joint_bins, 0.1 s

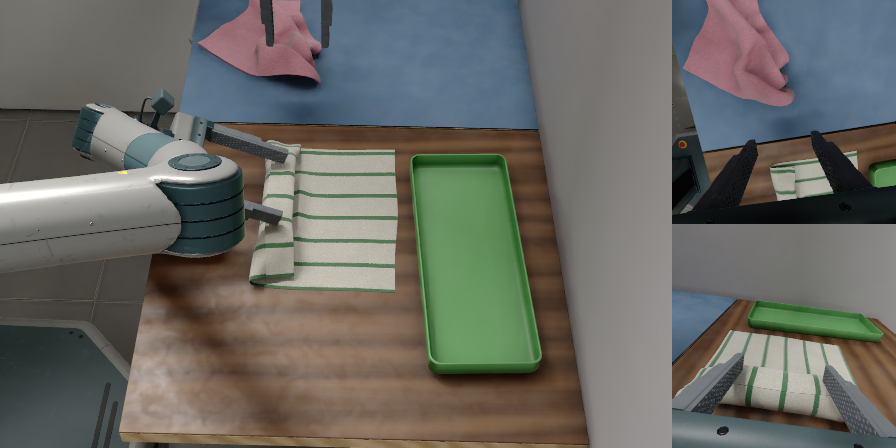R joints 84 -14 -120 114 -157 115 132, 536 140 844, 93 0 -37, 0 -100 0, 110. L joints 101 62 -97 110 95 -91 138, 555 376 928, 1 0 -100, 100 0 1, 75. Torso joints 626. Base. Camera 653 -767 1865, -2 63 -77, 100 4 1

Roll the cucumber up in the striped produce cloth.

129 127 126 127 129 126 131 220 128 128 128 128 128 128 128 149 128 128 128 128
